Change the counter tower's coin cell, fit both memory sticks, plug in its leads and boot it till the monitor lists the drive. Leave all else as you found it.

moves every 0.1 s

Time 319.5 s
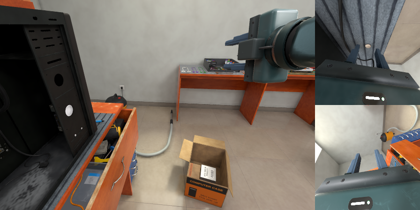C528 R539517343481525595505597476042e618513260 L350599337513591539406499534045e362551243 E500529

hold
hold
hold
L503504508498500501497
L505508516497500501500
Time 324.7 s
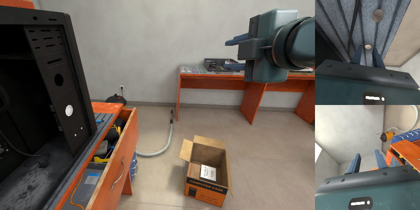C528 R539517343481525595505597476042e618513260 L350603321511593535406499533030e362538230 E500529

L499497496487500504500
L498501495484500505500
L498500494484500506500
L498499495485499506500
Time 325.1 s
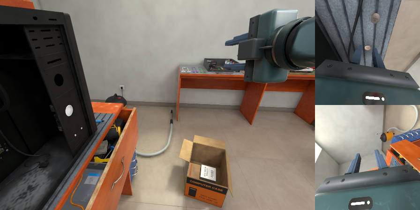C528 R539517343481525595505597476042e618513260 L349602318504599514406499534030e362546237 E500529

L499499496487499505500
L500500497491500503500
hold
hold
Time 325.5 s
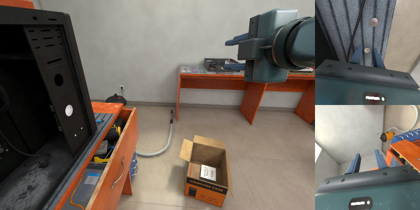C528 R539517343481525595505597476042e618513260 L349601317499600501406499533030e362552243 E500529

hold
L501502504
L501505508
L501508508
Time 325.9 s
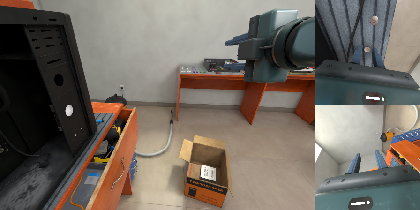C528 R539517343481525595505597476042e618513260 L349602319499600501406499533030e363554245 E500529

L501508506
L501505503
hold
hold
hold
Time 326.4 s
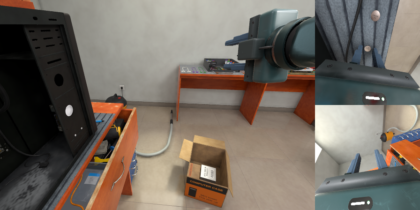C528 R539517343481525595505597476042e618513260 L349605321499600501406499533030e363555246 E500529

L500502500
L500503500
L500504500
L499504500
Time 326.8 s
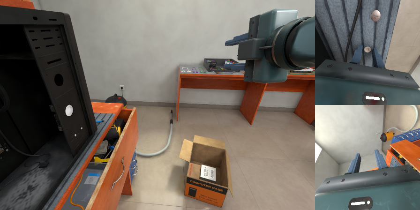C528 R539517343481525595505597476042e618513260 L349606320499600501406499533030e363556246 E500529

L500503500
L500503500
L500503500
L500500500
hold
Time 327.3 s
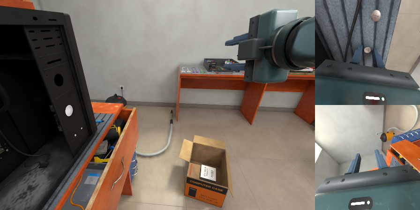C528 R539517343481525595505597476042e618513260 L349607320499600501406499533030e363556246 E500529

hold
hold
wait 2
L500500500500500500497
hold
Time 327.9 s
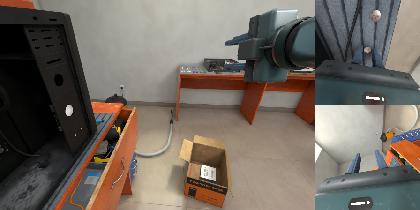C528 R539517343481525595505597476042e618513260 L349606320499600501406499533027e363556246 E500529

L500500500500500500497
hold
L500499500500500500497
hold
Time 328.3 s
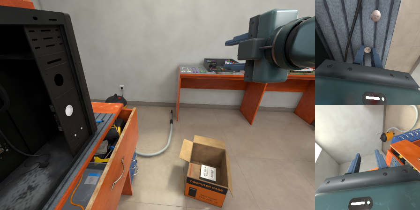C528 R539517343481525595505597476042e618513260 L349606320499600501406499533021e363556246 E500529

L500500500500500500497
hold
L500500500500500500497
hold
L500500500500500500497
L500499500
L500493498
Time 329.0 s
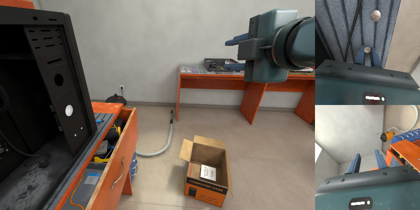C528 R539517343481525595505597476042e618513260 L349606320499600501406499533018e363556246 E500529

L500485495501500499500
L499477489503500499500
L498474483505499498500
L498479476509498497500
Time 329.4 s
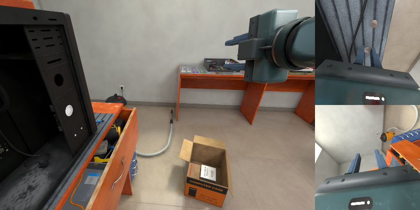C528 R539517343481525595505597476042e618513260 L349596315501600507405499532018e362548239 E500529

L498485469512497496500
L500488462510495497500
L501489459507494498500
L502490459504494498500
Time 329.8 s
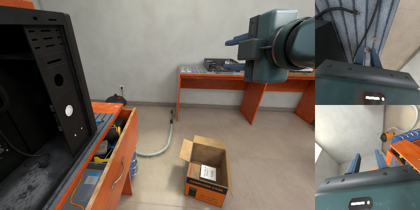C528 R539517343481525595505597476042e618513260 L348591298503598520403498525018e366525218 E500529

L503491458501495499500
L504491456500495502500
L505492455501495505500
L507493455501496507500
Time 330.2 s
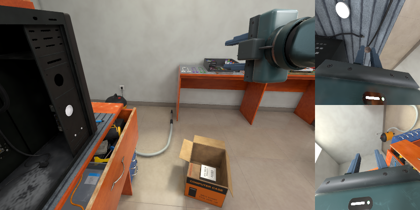C528 R539517343481525595505597476042e618513260 L351588279497598522402493517018e376514201 E500529

L507494458500497508500
L506496468500497507500
L504497479500498505500
L501499490
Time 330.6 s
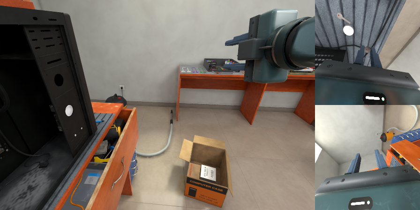C528 R539517343481525595505597476042e618513260 L353586266487597522402484514018e387509189 E500529

L500500497
hold
L500500500
hold
B499496503
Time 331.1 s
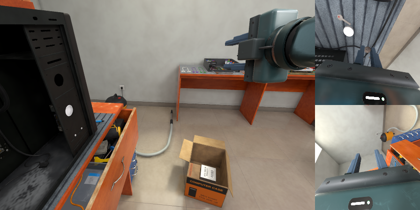C528 R539517343481525595505597476042e618513260 L353586266487597522402484514018e387508189 E500529

B497490508
B495483513
B494477517
B493471521
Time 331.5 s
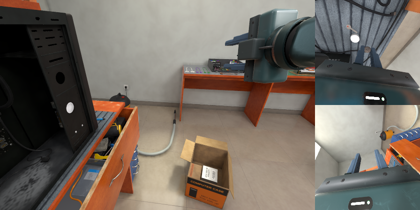C528 R539517343481525595505597476042e617513259 L353586266488597522402484514018e386508190 E500529

B492468523
B491467525
B491467525
B492468524
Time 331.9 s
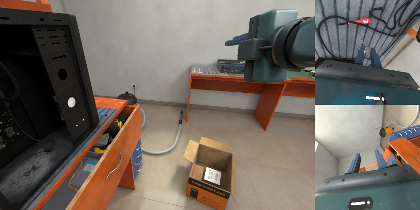C528 R539517343481525595505597476042e616513259 L353586266487597522402484514018e385509190 E500529

B493472521
B494476518
B495482513
B497488509
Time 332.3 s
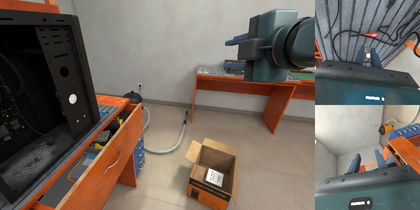C528 R539517343481525595504597476042e617513260 L353586266487597522402484514018e387508189 E500529

hold
B500498503
B501497507
B502493513
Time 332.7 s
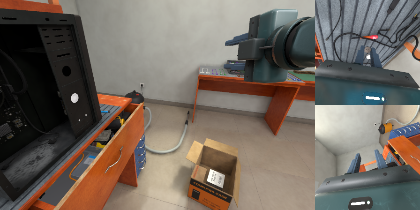C528 R539517343481525595505597476042e618513259 L353586266487597522402484514018e387508189 E500529

B503489518
B504486523
B505483527
B506481532
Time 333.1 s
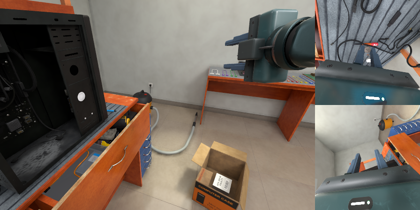C528 R539517343481525595505597476042e617513258 L353586266488597522402484514018e386508190 E500529

B506478537
B507476541
B508474544
B509472548
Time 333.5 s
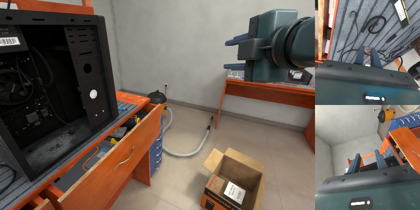C528 R539517343481525595505597476042e617513257 L353586266487597522402484514018e385509190 E500529

B509470552
B510468556
B511466558
B512465561
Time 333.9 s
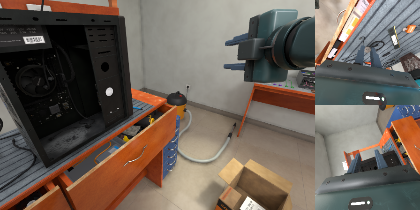C528 R539517343481525595505597476042e617513257 L353586266487597522402484514018e385509190 E500529

B512464562
B512463564
B512463564
B513462566
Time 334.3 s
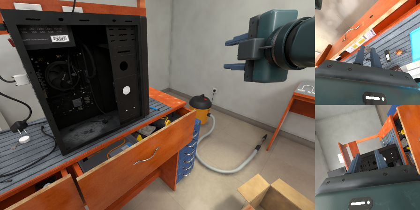C528 R539517343481525595505597476042e617513256 L353586266487597522402484514018e385509191 E500529

B513461567
B512461567
B512461567
B513462565
